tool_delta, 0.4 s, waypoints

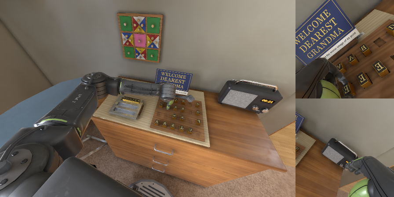R 445 182 175, 0 100 0, 40 0 92, 96, tips 15 -12 123, 21 106 124, 4 106 125, -13 107 122, -28 104 102. L 127 493 431, 0 100 0, -29 0 -96, 10, tips 15 -29 124, 16 -64 125, 7 -44 71, -10 -40 63, -21 -39 57. Base. Head 24 45. Camera 534, 0 71 71, 100 0 0

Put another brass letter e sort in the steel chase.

R501500500 L500500490499500499490t502484495i502514495m500500496r500500496l501500497 B500500500 E496498
